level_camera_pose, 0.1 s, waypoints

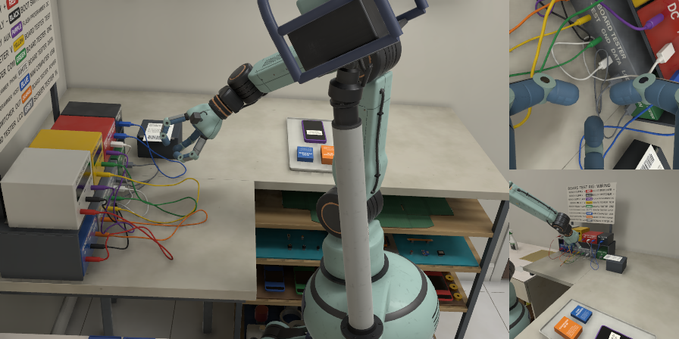R -165 678 1225, -71 67 -20, -48 -26 84, 30, tips 0 -23 133, 20 12 133, -19 11 132. Base. Camera 1683, 3 51 86, 100 -6 0
R459670556429567480452474584030t500500500i500500500m500500500 B500500500

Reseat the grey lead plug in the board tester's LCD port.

R455659568420555478453466582029i499500500
